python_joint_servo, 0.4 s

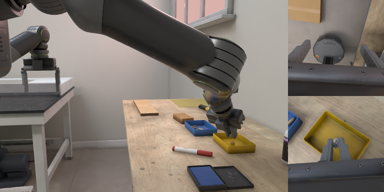R joints -11 64 71 39 -40 -133, 390 -766 53, 41 -49 -77, -77 -64 0, 13. L joints 59 -21 60 -6 -116 28, 590 -63 201, 0 0 -100, 0 -100 0, 110. Torso joints 869. Camera -400 -360 337, 98 -11 -17, -11 -99 0
right.servo_j([-0.195, 1.113, 1.245, 0.683, -0.695, -2.322])
right.gripper.move(0.013)
left.servo_j([1.028, -0.374, 1.043, -0.101, -2.023, 0.483])
left.gripper.move(0.110)
torso.move(0.869)

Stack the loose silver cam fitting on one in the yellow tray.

right.servo_j([-0.112, 1.057, 1.114, 0.701, -0.652, -2.439])
right.gripper.move(0.009)
left.servo_j([1.026, -0.374, 1.047, -0.103, -2.025, 0.482])
